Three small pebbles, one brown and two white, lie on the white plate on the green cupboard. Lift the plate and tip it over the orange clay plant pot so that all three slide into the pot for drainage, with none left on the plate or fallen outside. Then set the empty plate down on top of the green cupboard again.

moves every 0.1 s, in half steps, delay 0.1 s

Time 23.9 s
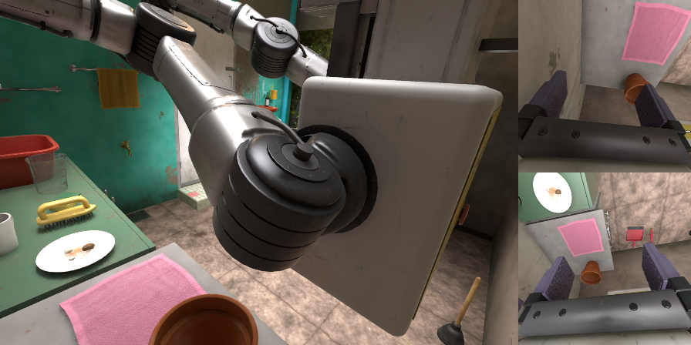C521 R436497430500600500569500572094e509484414 L401521317500600500570500572094e457489375

hold
B500497498
B500490491
B500479482
B501467473
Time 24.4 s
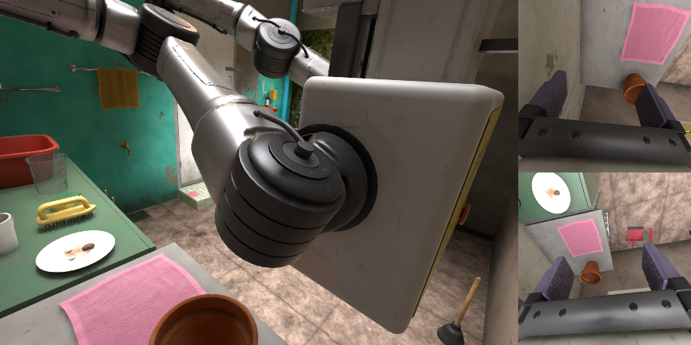C521 R439497434500600500571500571094e511484416 L402520321500600500571500571094e458489377

B502457465
B502449458
B504442452
B508437447
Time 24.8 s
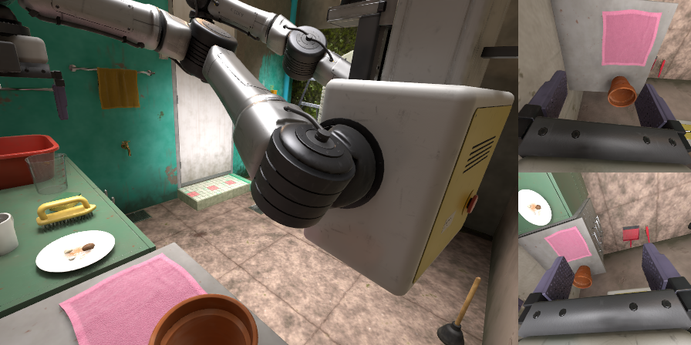C521 R462497460500600500578500563094e530484432 L414521351500600500578500563094e474489398

B511434444
B513432443
B515433443
B518435444
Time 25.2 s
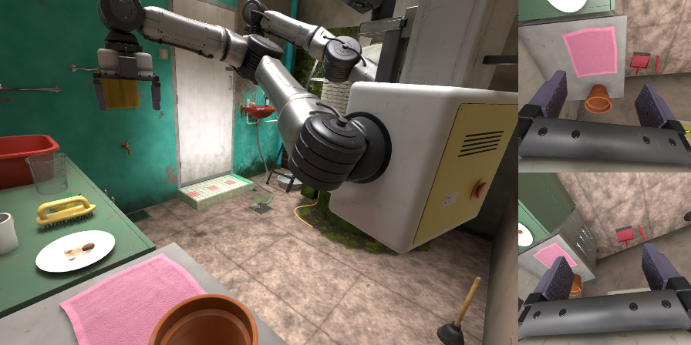C521 R501497497500600500587500549094e562483457 L435521398500600500587500549094e501489433

B520441448
B520447453
B519455459
B517464466
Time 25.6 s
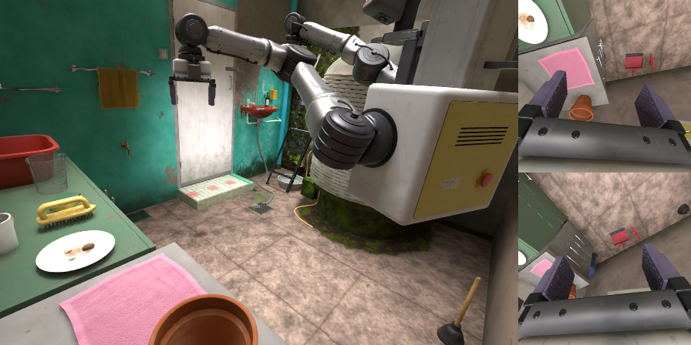C521 R537497528500600500593500536094e594483480 L458521440500600500593500536094e530489465

B513473474
B509482483
B505492492
hold
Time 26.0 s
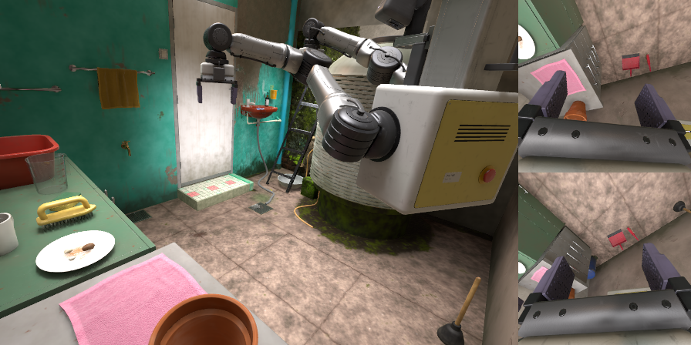C521 R555497540500600500596500529094e610484490 L470521458500600500596500529094e546489481

hold
hold
hold
hold
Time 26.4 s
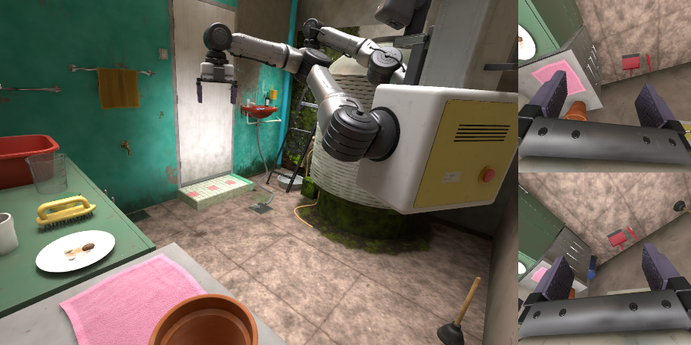C521 R554497540500600500596500529094e610484491 L469521458500600500596500529094e546489481

hold
hold
L495508496499500503460
L489516493498498504460
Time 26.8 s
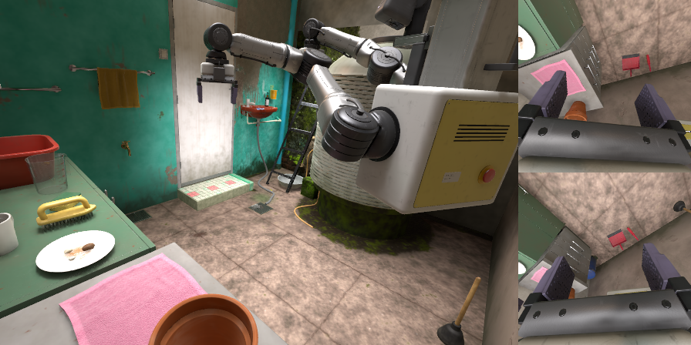C521 R554497540500600500596500529094e610484491 L469521458500600500596500529094e546489481

L480532487497496507460
L470546479495496510500
L459564472492494514500
L450576465490494518460
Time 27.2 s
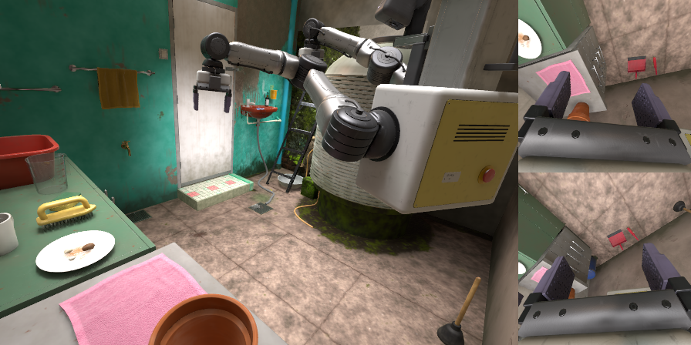C521 R554497540500600500596500529094e611484491 L464529454494600497595507531080e544493483

L446584463489494521460
L445588461489492521460e466558509
L443588462491492520460e465562508
L442588460491492520500e464570506
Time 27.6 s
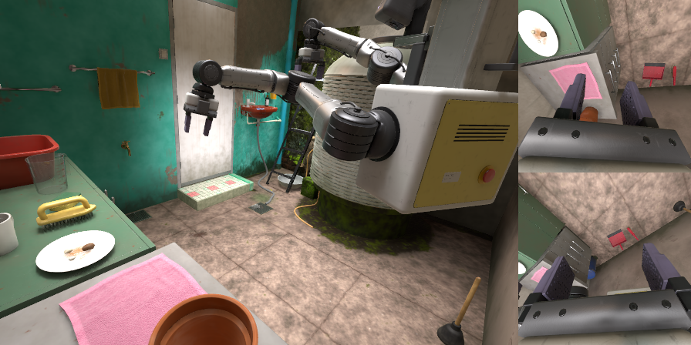C521 R554497540500600500596500529094e611484491 L453547446480597489591522535044e537505486

L443588462489494521500
L445588461489494521500
L445588461492494521500
L443586462492492521500
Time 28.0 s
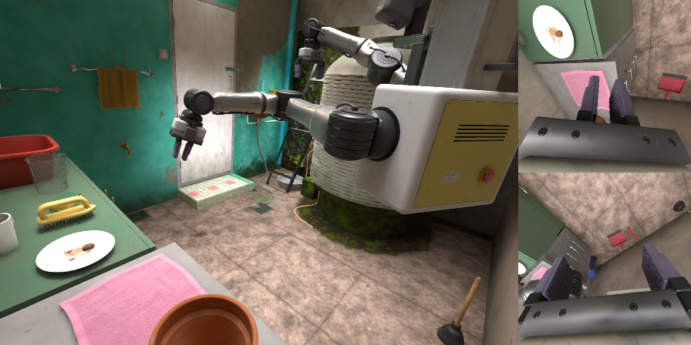C521 R554497540500600500596500529094e610484491 L441565438467593480585538537018e529521486

L443586462489492521500
L443588462489492521500
L443588462490494522500
L443586462489492524500
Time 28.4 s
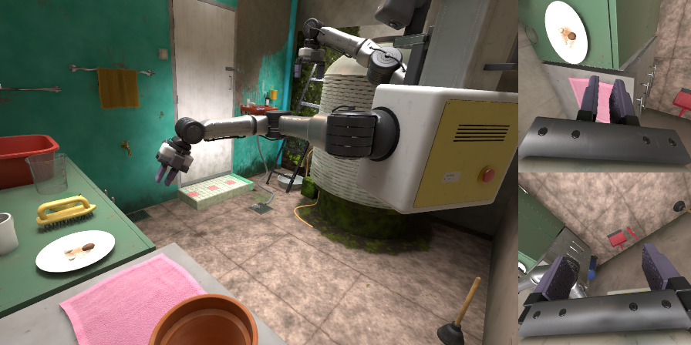C521 R554497540500600500596500529094e610484491 L429583430456585472576552539018e522539483

L442584460487492525500
L443582462488492526500
L445578461489492528500
L447570464488490526500
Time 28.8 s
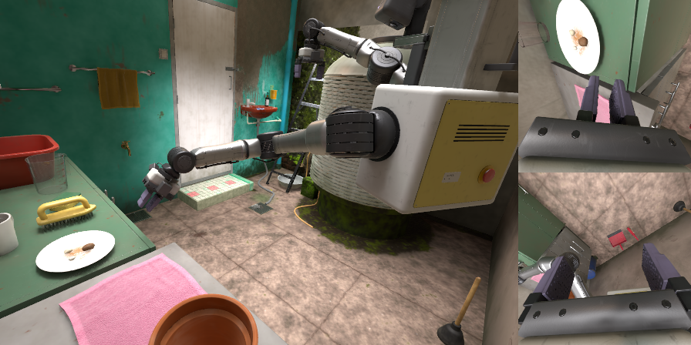C521 R554497540500600500596500529094e610484491 L417601421443573461563568537018e516557476

L456556471489492524500
R498500501 L467540481491494520500
L478524488495496515500
L487512494496498509500
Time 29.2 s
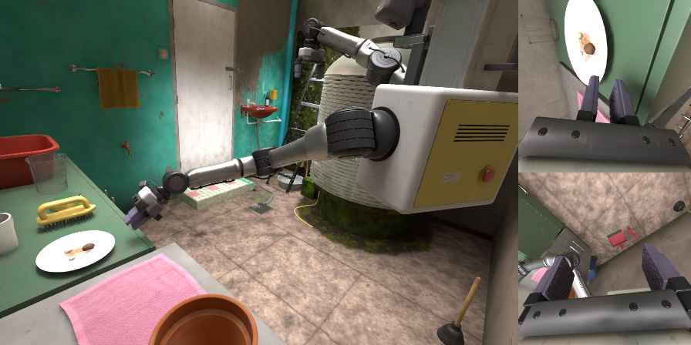C521 R554497540500600500596500529094e610484490 L409611415436560453549580535018e513571468

L493506497
hold
hold
hold
L493508497
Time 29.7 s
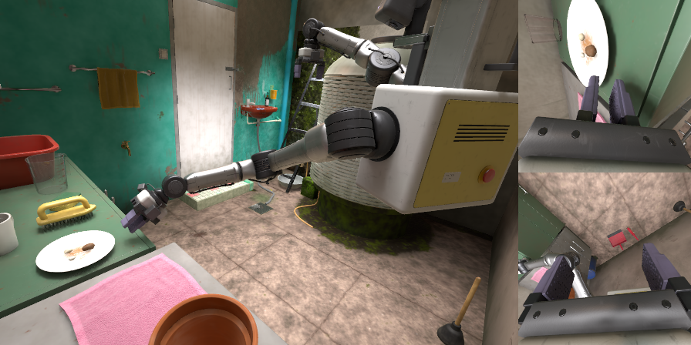C521 R554497540500600500596500529094e609485490 L408612414434558452546582534018e513573466

L489518493
L480524487
L476528484
L476524484
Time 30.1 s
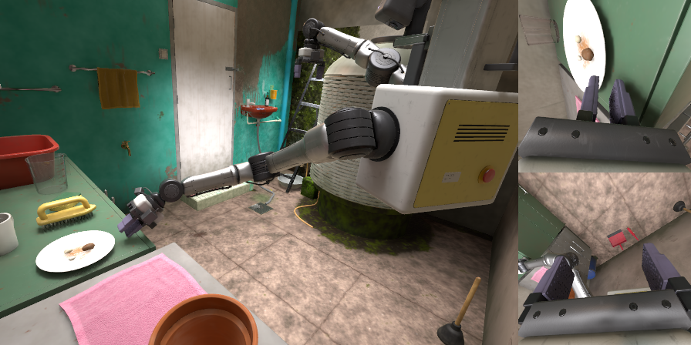C521 R554497540500600500596500529094e609485490 L405616412434558452546582534018e511575464

L479516485
L483508487
L483504487
L484502489
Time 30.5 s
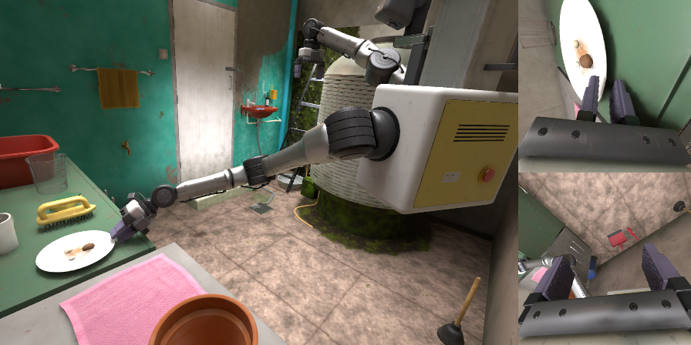C521 R554497540500600500596500529094e609485490 L400619409434558452546582534018e506577459

L484502489
L486500490
L488500491
hold
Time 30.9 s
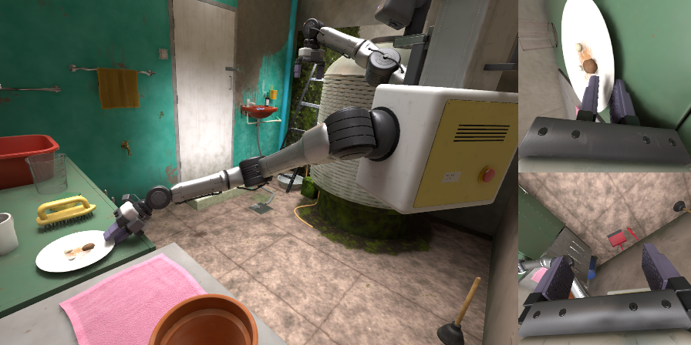C521 R554497540500600500596500529094e609485490 L397620407434558452547582534018e503577457

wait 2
L500500500500500500482
hold
L500500500
hold
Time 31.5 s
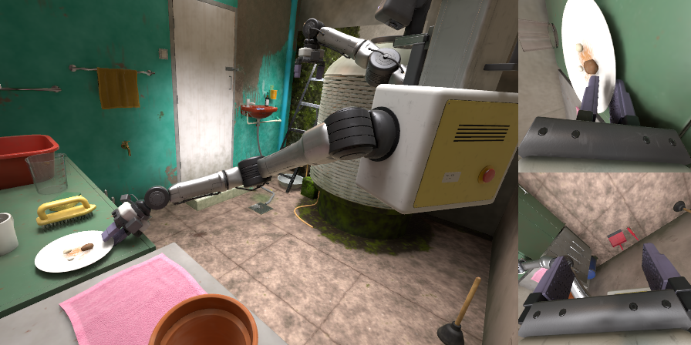C521 R554497540500600500596500529094e609485490 L397620406434558452547582534018e502577456

hold
hold
L500498500
L500492500498500501500
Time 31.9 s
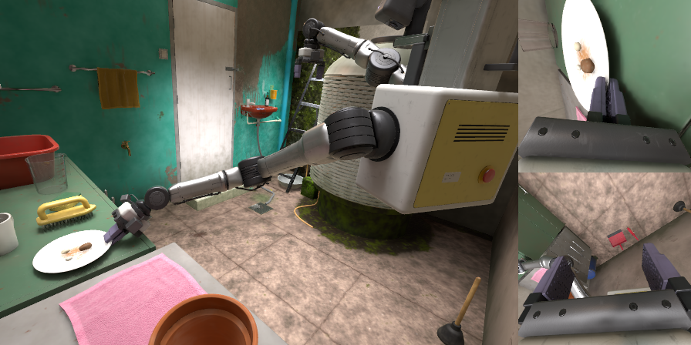C521 R554497540500600500596500529094e609485490 L397620406434558452547582534003e502577456

L500486500498500504500
L502476499495500508500
L505470497493500511500
L509462492490500514500
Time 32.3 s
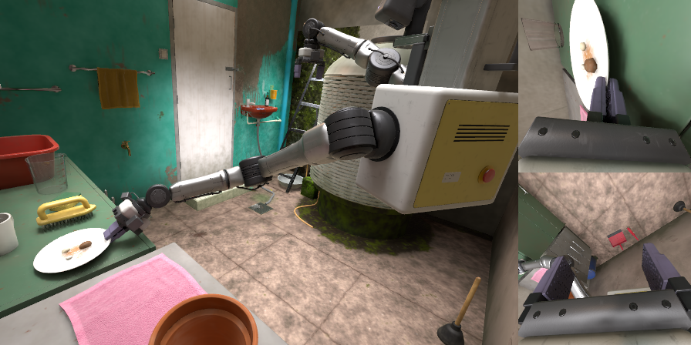C521 R554497540500600500596500529094e609485490 L397617406433555451544584532003e503577457

L511456488490500514500
L511464491494500509500
L507476493
L502488496
